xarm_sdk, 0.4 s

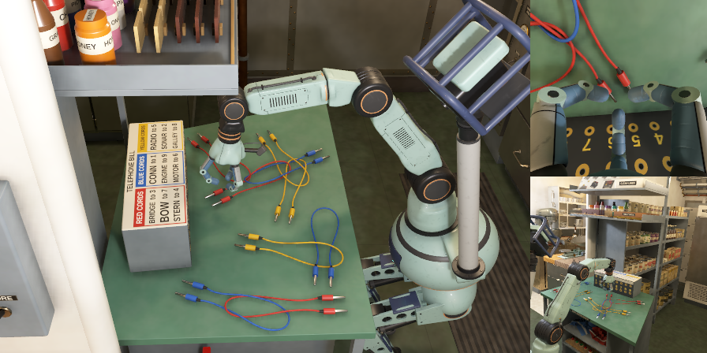R 576 78 54, 11 8 -99, 43 90 12, 28, tips 0 -23 133, 19 11 132, -19 11 132. Base. Camera 521 1277 1112, -4 -76 -65, -100 3 2
arm.set_servo_cartesian([576.0, 77.9, 54.5, 173.2, 3.8, 154.1])
arm.set_gripper_position(169)
arm.move_thumb(0.0, -22.5, 132.7)
arm.move_index(19.1, 10.8, 132.5)
arm.move_middle(-19.1, 10.8, 132.4)
base.move(0.0, 0.0, 0.0)

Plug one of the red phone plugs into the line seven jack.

arm.set_servo_cartesian([570.9, 79.7, 12.0, 173.2, 4.3, 151.8])
arm.set_gripper_position(167)
arm.move_thumb(0.0, -22.4, 132.7)
arm.move_index(18.7, 11.3, 132.7)
arm.move_middle(-18.9, 11.0, 132.5)
base.move(0.1, 0.0, 0.0)
